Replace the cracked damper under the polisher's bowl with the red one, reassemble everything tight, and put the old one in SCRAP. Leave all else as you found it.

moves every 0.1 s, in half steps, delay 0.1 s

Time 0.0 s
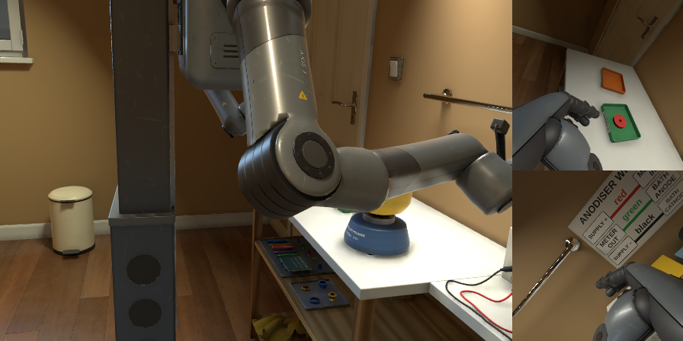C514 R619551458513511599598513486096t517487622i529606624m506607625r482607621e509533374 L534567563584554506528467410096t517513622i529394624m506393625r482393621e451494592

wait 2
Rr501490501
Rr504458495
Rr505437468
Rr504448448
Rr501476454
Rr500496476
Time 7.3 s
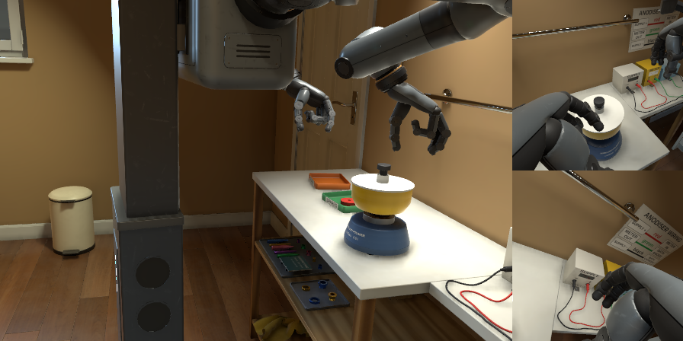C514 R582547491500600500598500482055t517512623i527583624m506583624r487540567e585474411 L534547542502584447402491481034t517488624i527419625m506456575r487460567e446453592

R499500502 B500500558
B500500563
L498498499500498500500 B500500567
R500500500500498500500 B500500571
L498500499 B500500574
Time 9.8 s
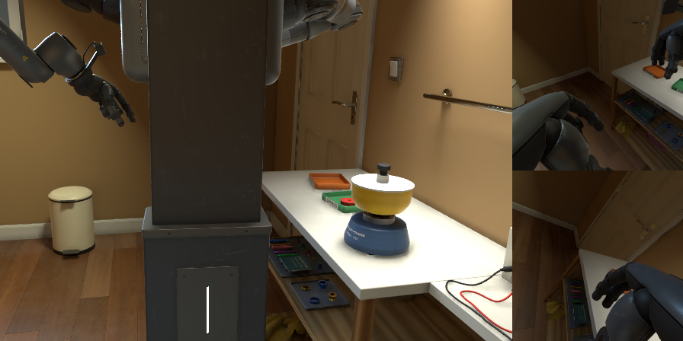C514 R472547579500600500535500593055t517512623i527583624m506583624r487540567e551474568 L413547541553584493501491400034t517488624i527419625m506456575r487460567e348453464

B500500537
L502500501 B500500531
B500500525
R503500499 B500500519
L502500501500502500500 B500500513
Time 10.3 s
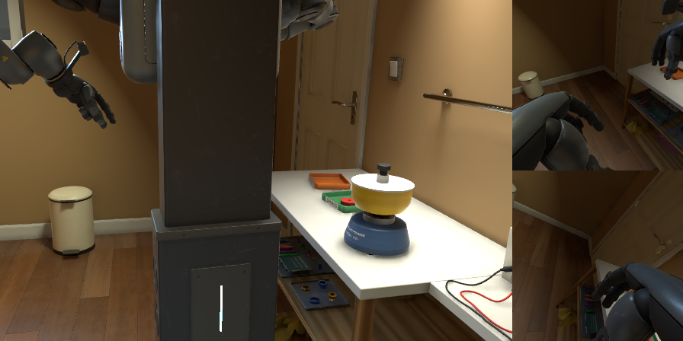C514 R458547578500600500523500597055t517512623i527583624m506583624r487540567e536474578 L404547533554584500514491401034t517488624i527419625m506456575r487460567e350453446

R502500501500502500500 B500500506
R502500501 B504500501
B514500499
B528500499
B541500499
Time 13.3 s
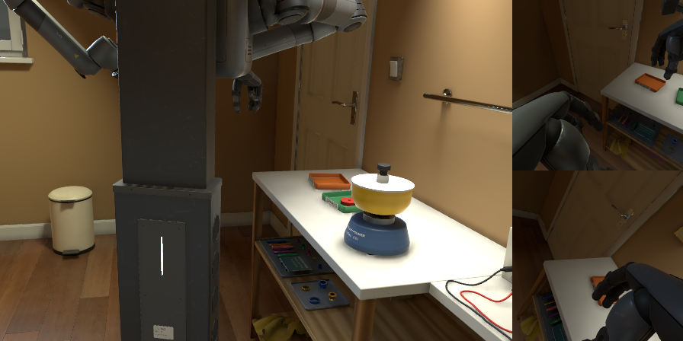C514 R493547625500600500566500575055t517512623i527583624m506583624r487540567e560474592 L424547610548584475467491406034t517488624i527419625m506456575r487460567e335453553

B500500419
B500500417
R501500498 B500500416
B500500415
B500500415
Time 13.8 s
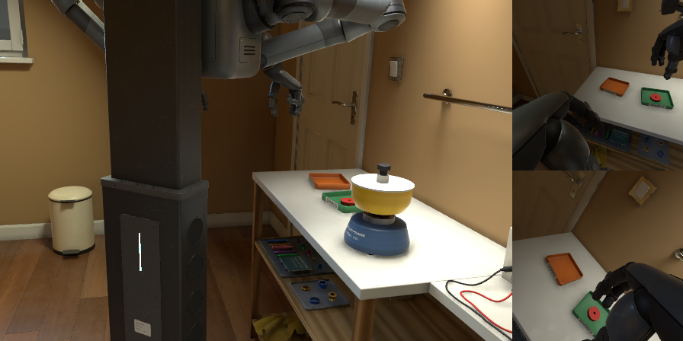C514 R523547608500600500586500551055t517512623i527583624m506583624r487540567e577474557 L453547615538584461440491421034t517488624i527419625m506456575r487460567e351453589

B500500415
B499500417
B499500418
B500500420
B500500421
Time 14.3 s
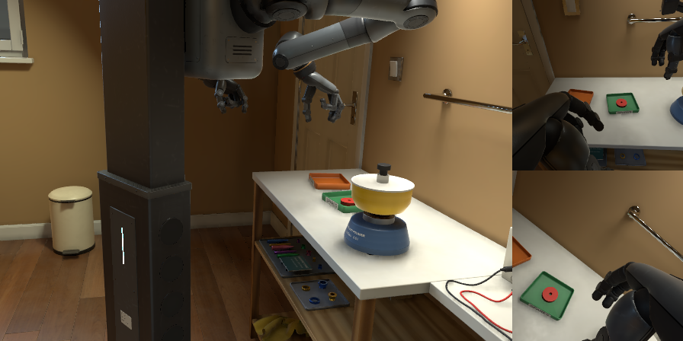C514 R549547580500600500598500519055t517512623i527583624m506583624r487540567e581474510 L485547611522584451416491446034t517488624i527419625m506456575r487460567e383453623

B500500424
B500500428
B500500433
B500500437
B500500441
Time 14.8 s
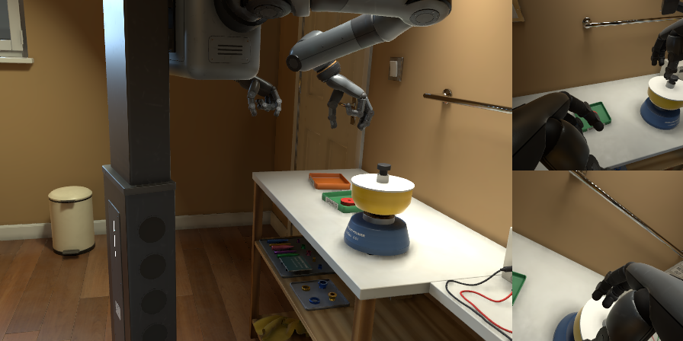C514 R561547556500600500600500495055t517512623i527583624m506583624r487540567e576474482 L506547601509584447406491468034t517488624i527419625m506456575r487460567e408453637

B500500445
B500500450
B500500457
R499498502 B500500463
L497500501 B500500469
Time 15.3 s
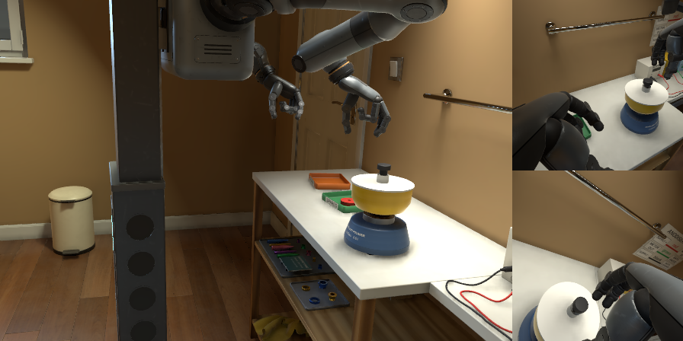C514 R565547535500600500597500475055t517512623i527583624m506583624r487540567e566474459 L521547590499584446401491487034t517488624i527419625m506456575r487460567e432453644

B500500474
B500500481
B500500487
R501500503 L499500502 B500500494
hold
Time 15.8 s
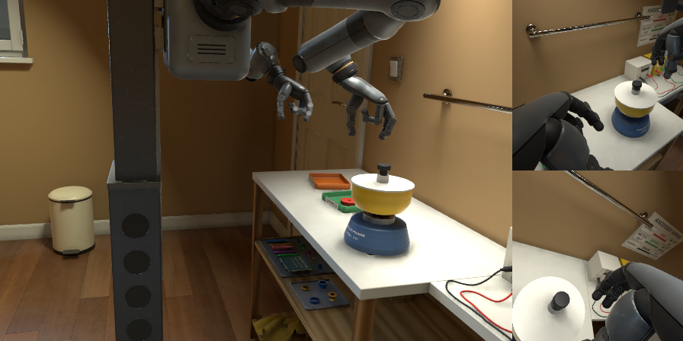C514 R566547526500600500595500468055t517512623i527583624m506583624r487540567e560474449 L526547584495584447401491495034t517488624i527419625m506456575r487460567e443453646

hold
R500500500
hold
hold
R501506506497500493500 L505504503498506506500
R501516513497500483500 L509514508494514513500
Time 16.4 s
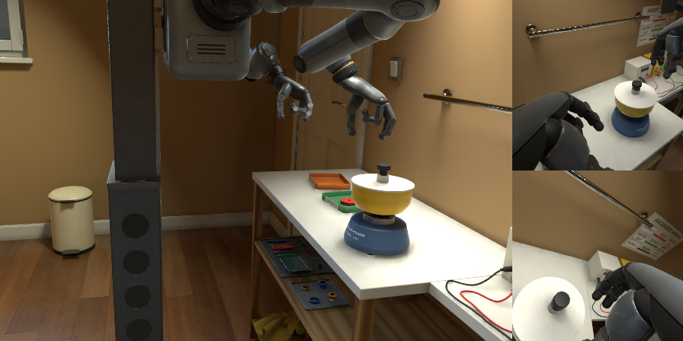C514 R566547527501600499595499468055t517512623i527583624m506583624r487540567e560474451 L525547585494584446401490496034t517488624i527419625m506456575r487460567e445453646

R506528519499494473500 L518530517490520515500
R514538519504486466500 L530546520485524514500
R525538513511478474500 L536562518487518505500e576542520
R535534502515472489500e492492470 L536574510489506495500
R534518497511482505500e490478464 L525570505492494490500
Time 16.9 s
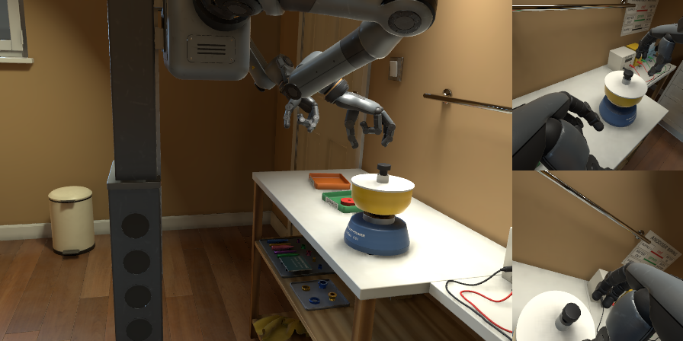C514 R570554531523597503595479477055t517512623i527583624m506583624r487540567e561479456 L531557589476577441403481514034t517488624i527419625m506456575r487460567e459459650

R530504499506494519500 L517558504499488487500
R528498505503500524500 L509552508503486488500
R526496511500506522500 L509550511505484489500
R523494516494514520500 L513548509510482492500
R518494517488520518500 L512544508515480496500
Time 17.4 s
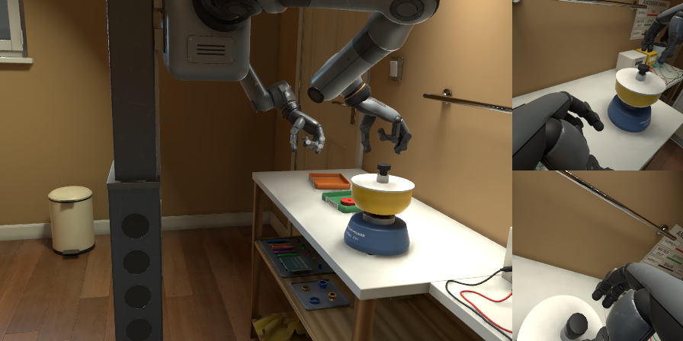C514 R578557532509599510598493482055t517512623i527583624m506583624r487540567e560474450 L536574590488578438401490506034t517488624i527419625m506456575r487460567e459477652

R511496515487520513500e513492548 L510532507516482499500
R505496511489514505500 L507518505513486502500
hold
L501500498503498499500
hold
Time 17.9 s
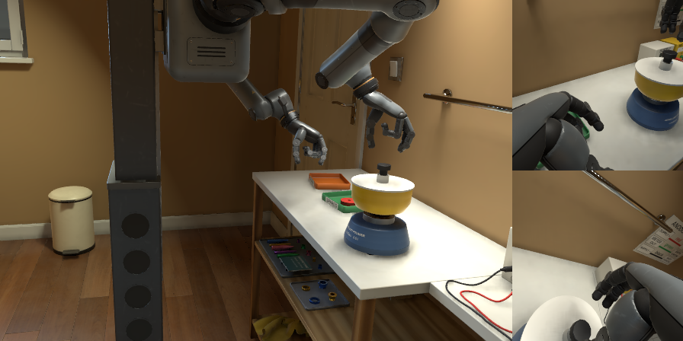C514 R581556535500600500595500468055t517512623i527583624m506583624r487540567e562473459 L538582592496584446401491493034t517488624i527419625m506456575r487460567e451490650

hold
R498508496t500504500i500497500m500498500
R496520495t500506500i500495500m500495500
R496534495
R499542494500502500500t500504500i500495500m500495500
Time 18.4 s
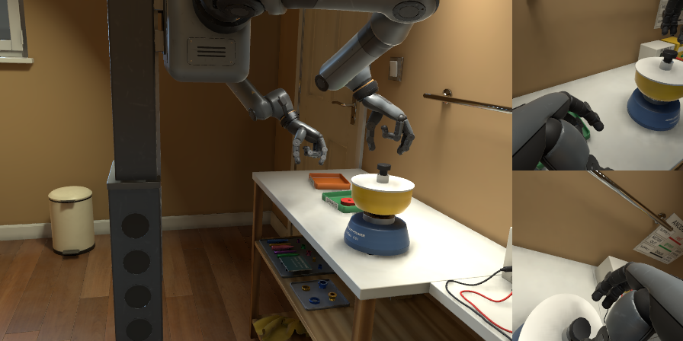C514 R580558534500600500595500469050t517514623i527580624m506581624r487540567e562474458 L538582592497584446401491493034t517488624i527419625m506456575r487460567e450490650

R499540494t500503500i500495500m500496500
R500532500t500503500m500496500
R499522502t500503500i500496500m500496500
R500512500t500503500i500496500m500496500
Rt500503500i500496500m500496500
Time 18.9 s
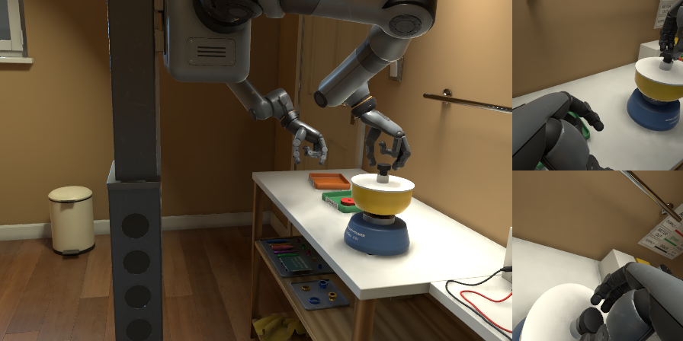C514 R580567534500600500595500468038t517520623i526574624m506574624r487540567e562480460 L538582591496584446401491493034t517488624i527419625m506456575r487460567e450490650

Rt500503500i500496500m500496500
Rt500503500i500496500m500496500
Rt500503500i500496500m500496500
R500500500500496500500t500504500i500501500m500496500e501494503
R500500500500492500500t500499500m500496500e501488498
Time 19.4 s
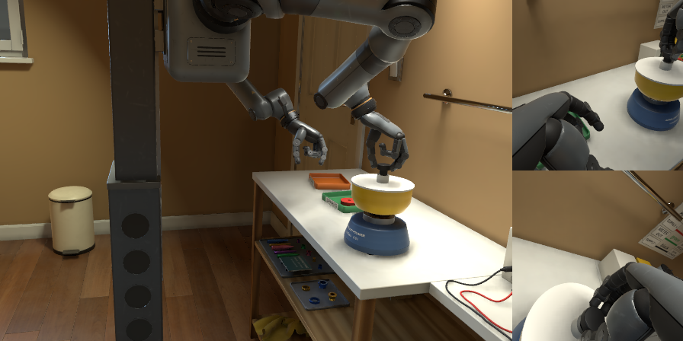C514 R580568534500600500595500468029t517523623i525569625m506568624r487540567e562480460 L538582591496584446401491493034t517488624i527419625m506456575r487460567e450490650

R498500499500484500500t500506499i500496499m500498499
R500500500500474500500t501519495i499489498m500493497r500500497
R500500500500466500500t502526492i499486496m500489495
R500498500500462500500i499487497m500490496r500500497
R502498501500462500500t501527491i499485496m500489496r500500497
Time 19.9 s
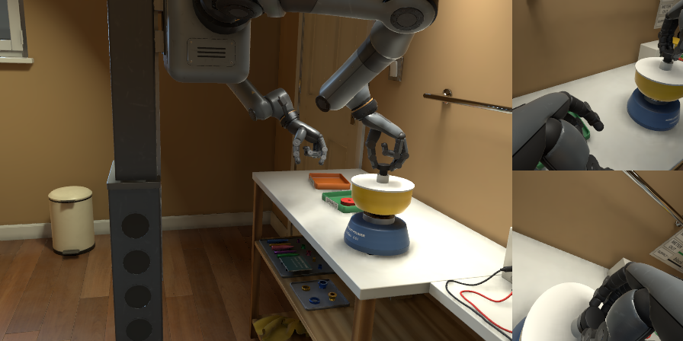C514 R580568533500600500599500486025t518526623i525568625m506565624r487540565e561477456 L538581591496584446401491493034t517488624i527419625m506456575r487460567e450490650

R501498503500466500500t500529489i499483495m500488495r500500497e495484479
R501498503500480500500t500533487i499481494m500487494r500500497
Rr500500497
Rt499532487
Rr500501497
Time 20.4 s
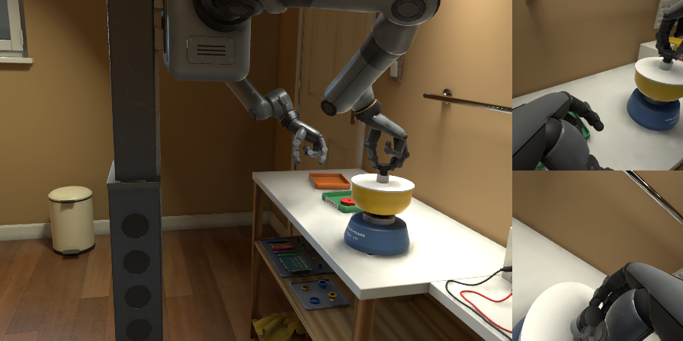C514 R580568533500600500600500509023t520526623i525568625m506565624r487540560e560475452 L538582591496584446401491493034t517488624i527419625m506456575r487460567e450490649

R501498503500498500500
R501498503500488500500
R502498501500478500500r500501499
R502498501502484501500
hold
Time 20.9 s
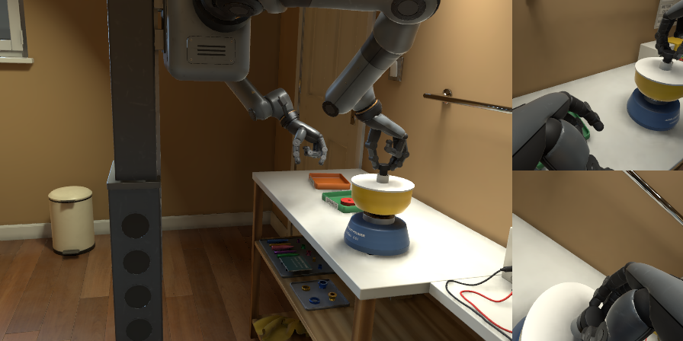C514 R580568533500600500599500517023t518526623i525568625m506565624r487541557e560474450 L538581591496584446401491493034t517488624i527419625m506456575r487460567e450490649

R501498503500498500500
hold
R500498500500496500500
R500498500500480500500
R502498501500460500500e493480478
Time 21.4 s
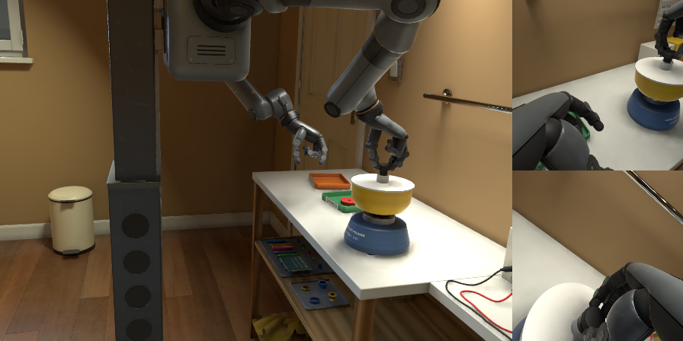C514 R580568534500600500597500523024t516526623i525567625m506565624r487542557e559473448 L538582591496584446401491493034t517488624i527419625m506456575r487460567e450490649

R502498501500438500500t502529489i499484495m500487494r500501499
R500498500500418500500t504531488m500486494e485468465
R502498501500402500500t504532487i499483494r500501500
R502498501500396500500
R501498503500394500500t505532488m500485494
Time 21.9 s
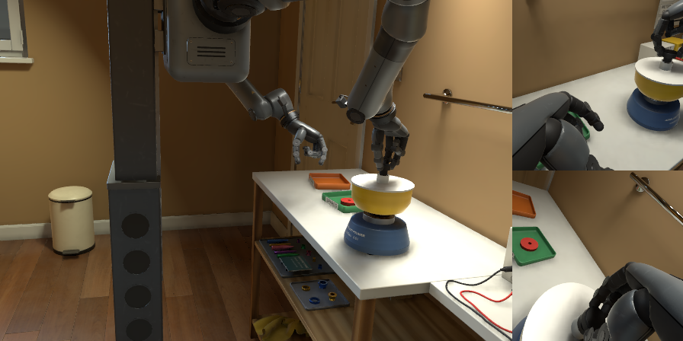C514 R580568534500600500558500581024t515526623i525567624m506566624r486543556e556465443 L538581591496584446401491493034t517488624i527419625m506456575r487460567e450490650

R501496503502392501500
R501496503502394501500e519466571
R499496504500394500500e520490574
R499496504498394499500e519522564 L499500502
R498496503499394502500e517548553
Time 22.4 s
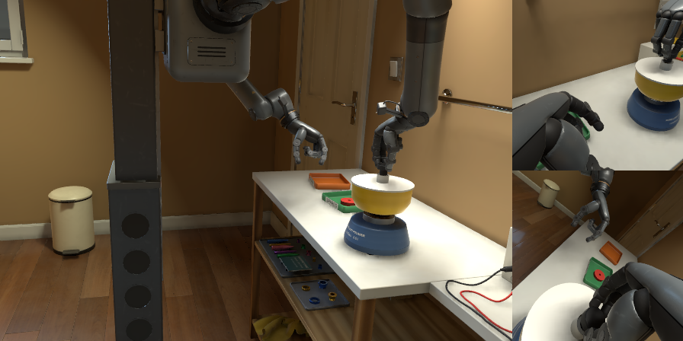C514 R580568534500600501472499596024t515526623i525567624m506565624r486543556e560458456 L539582591496584446401491493034t517488624i527419625m506456575r487460567e450490650

R498496503499394502500e515556559
R498498503498394499500
R496498502498394499500t505533487
R496498502500394500500
R497498501499394502500e495524579 Le500500500
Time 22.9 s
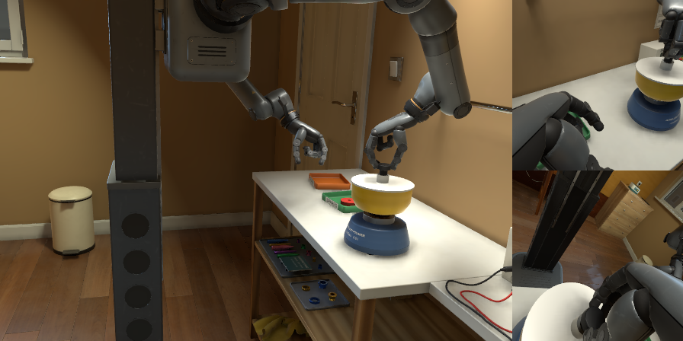C514 R580568534500600500404500528024t516526623i525567624m506565624r486543556e563469474 L539582592496584446401491493034t517488624i527419625m506456575r487460567e450490650

R497498501498394499500
R497498501498394499500 L499498497
R496498499498392499500
R496498499500392500500
R497498501500394500500
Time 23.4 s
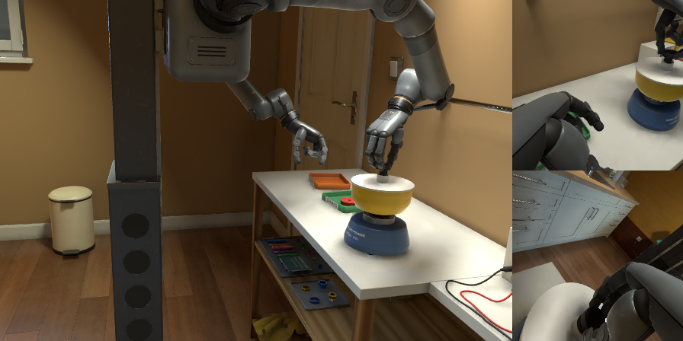C514 R580568534500600500426500433024t516526623i525567624m506565624r486543556e561470493 L539582591496584446401491493034t517488624i527419625m506456575r487460567e450490650

R497498501500394500500
R496498499501396498500
R498498499501408498500
R497498501500430500500 L497500501
R497498501500460500500
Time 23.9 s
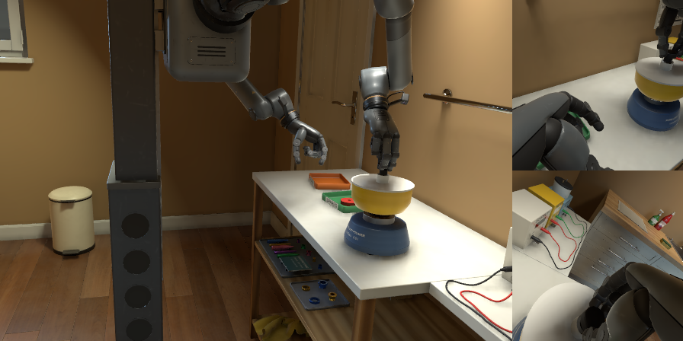C514 R580568534500600500519500402024t516526623i525567624m506565624r486543556e557457500 L539582591496584446401491493034t517488624i527419625m506456575r487460567e450490650

hold
hold
Rt504523493i499488497m500490496
R498498499500502500500t501508498i500496499m500497499
R498498499500506500500t500499500i500501500m500501500
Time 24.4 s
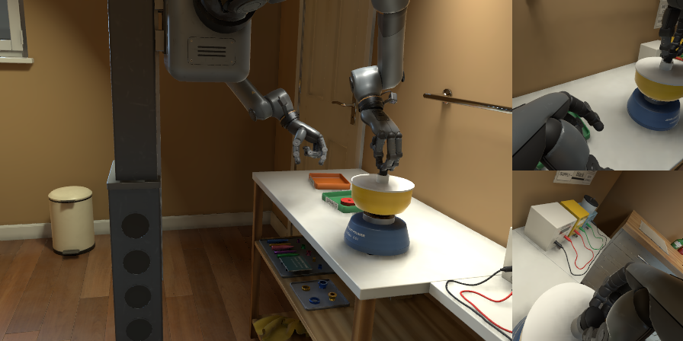C514 R580568533500600500530500404024t517526623i525567625m506565624r486543556e557456500 L538582591496584446401491493034t517488624i527419625m506456575r487460567e450490650

R500500500500512500500i500501500m500501500
R500500500500526500500t500499500i500502500m500502500
R501500498500542500500t500499500i500502500m500502500
R501500498500564500500t500495500i500505500m500505500r500499502
R500500500500584500500r500499505
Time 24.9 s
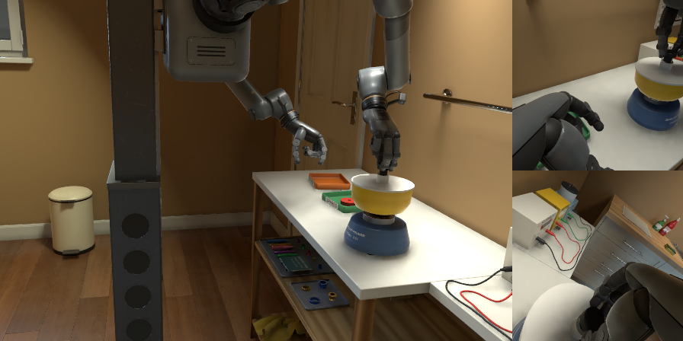C514 R580567533500600500504500400030t516522623i526570625m506568624r486543557e558460499 L538582592497584446401491493034t517488624i527419625m506456575r487460567e450490650

R500502500500598500500t501497500i500502500m500504500r500499505e511546481
R501502498500604500500t501500500r500499505
R501500498502608501500r500499505
R500500500502608501500t500501500r500499504e514526451
R500500500500606500500r500499503
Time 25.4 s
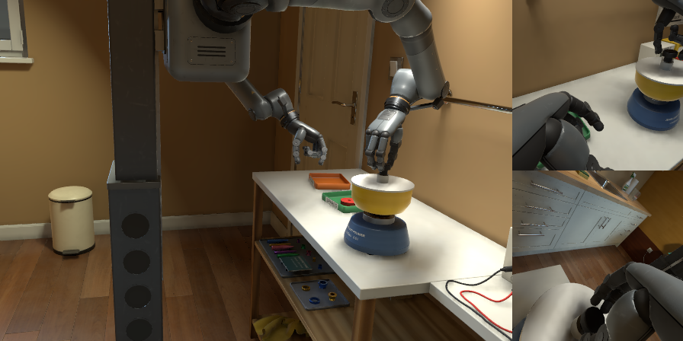C514 R580568534500600500420500440037t517520623i526573625m506573624r487541564e561471492 L538582592496584446401491493034t517488624i527419625m506456575r487460567e450490650

R500498500500606500500
R500498500503608499500
R500500500503606499500
R499500497500606500500
R498498499502608501500e491474407
